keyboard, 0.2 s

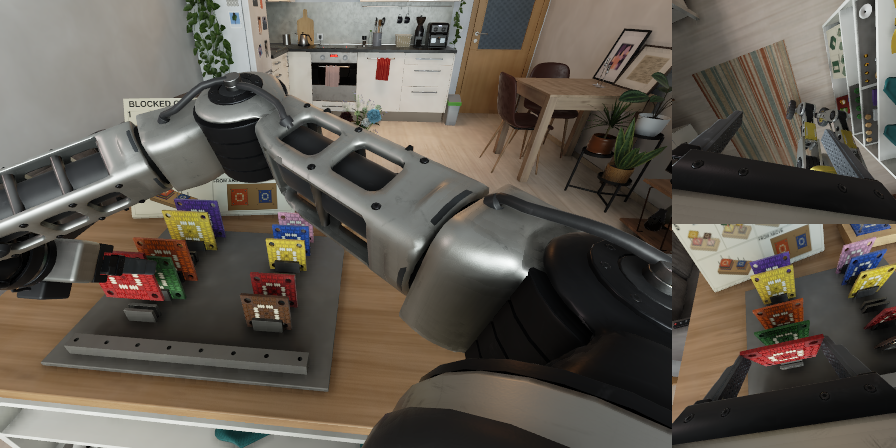R -330 312 351, 7 71 70, 100 0 -9, 97. L -397 207 -204, 0 100 0, 60 0 80, 110. Base. Head -53 34. Camera 448, 0 56 83, 100 0 0

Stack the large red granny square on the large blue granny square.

R> d7 r43 w7 e3 j3 x10
